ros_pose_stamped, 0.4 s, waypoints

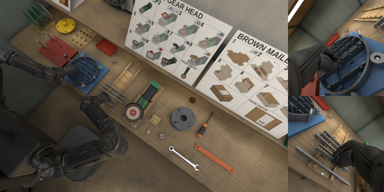R 471 -119 51, 0 0 -100, 100 0 0, 0, tips 12 34 104, 20 45 106, 5 45 105, -8 35 48, -18 34 43. L 509 155 61, 18 0 -98, -98 1 -18, 0, tips 13 -34 104, 19 -45 105, 6 -45 105, -9 -36 47, -18 -35 43. Base. Camera 346 -504 1013, 29 18 -94, 57 -82 2
right_pose: {position: {x: 0.4710, y: -0.1189, z: 0.0507}, orientation: {x: -0.709, y: -0.705, z: 0.001, w: 0.001}}
right_gripper: {position: 0.0000}
right_thumb: {thumb_x: 0.0121, thumb_y: 0.0339, thumb_z: 0.1040}
right_index: {index_x: 0.0198, index_y: 0.0448, index_z: 0.1057}
right_middle: {middle_x: 0.0054, middle_y: 0.0453, middle_z: 0.1047}
right_ring: {ring_x: -0.0081, ring_y: 0.0347, ring_z: 0.0481}
right_little: {little_x: -0.0182, little_y: 0.0344, little_z: 0.0432}
left_pose: {position: {x: 0.5092, y: 0.1551, z: 0.0612}, orientation: {x: -0.700, y: 0.708, z: -0.065, w: 0.063}}
left_gripper: {position: 0.0000}
left_thumb: {thumb_x: 0.0130, thumb_y: -0.0341, thumb_z: 0.1038}
left_index: {index_x: 0.0194, index_y: -0.0453, index_z: 0.1051}
left_middle: {middle_x: 0.0056, middle_y: -0.0452, middle_z: 0.1047}
left_ring: {ring_x: -0.0090, ring_y: -0.0360, ring_z: 0.0469}
left_little: {little_x: -0.0185, little_y: -0.0352, little_z: 0.0429}
base: {forward: 0.0000, left: 0.0000, turn_left: 0.000}

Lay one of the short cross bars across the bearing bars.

right_pose: {position: {x: 0.4708, y: -0.1187, z: 0.0524}, orientation: {x: -0.708, y: -0.706, z: 0.001, w: 0.000}}
right_thumb: {thumb_x: 0.0184, thumb_y: 0.0705, thumb_z: 0.0796}
right_index: {index_x: 0.0147, index_y: 0.0230, index_z: 0.0939}
right_middle: {middle_x: 0.0035, middle_y: 0.0277, middle_z: 0.0935}
right_ring: {ring_x: -0.0081, ring_y: 0.0351, ring_z: 0.0476}
right_little: {little_x: -0.0182, little_y: 0.0353, little_z: 0.0423}
left_pose: {position: {x: 0.5047, y: 0.1554, z: 0.0491}, orientation: {x: -0.700, y: 0.708, z: -0.065, w: 0.063}}
left_thumb: {thumb_x: 0.0190, thumb_y: -0.0693, thumb_z: 0.0808}
left_index: {index_x: 0.0151, index_y: -0.0243, index_z: 0.0932}
left_middle: {middle_x: 0.0035, middle_y: -0.0265, middle_z: 0.0920}
left_ring: {ring_x: -0.0091, ring_y: -0.0362, ring_z: 0.0466}
left_little: {little_x: -0.0182, little_y: -0.0352, little_z: 0.0430}
base: {forward: 0.0002, left: -0.0002, turn_left: 0.000}
